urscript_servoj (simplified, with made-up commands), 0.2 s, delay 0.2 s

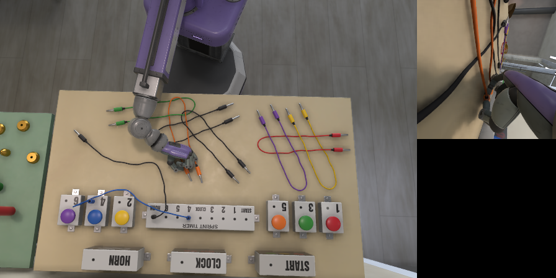R joints -9 78 44 64 -67 -157, 615 260 7, 65 46 -60, -58 82 0, 0, tips 16 36 104, 23 58 103, 7 33 79, -8 29 72, -16 30 63. Torso joints 528. Base. Camera 718 388 1120, -21 -9 -97, -38 92 0
servoj([-0.1591, 1.3632, 0.044, 1.1116, -1.1627, -2.7327])
rq_move(255)
set_thumb([0.016, 0.036, 0.104])
set_index([0.023, 0.058, 0.103])
set_middle([0.007, 0.033, 0.079])
set_ring([-0.008, 0.029, 0.072])
set_little([-0.016, 0.030, 0.063])
set_torso([0.528])
set_base([0.000, 0.000, 0.0000])

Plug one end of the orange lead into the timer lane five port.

servoj([-0.1602, 1.4205, 0.046, 1.0910, -1.1873, -2.6786])
set_thumb([0.019, 0.050, 0.096])
set_index([0.022, 0.045, 0.094])
set_middle([0.007, 0.032, 0.072])
set_ring([-0.008, 0.028, 0.066])
set_little([-0.016, 0.031, 0.058])
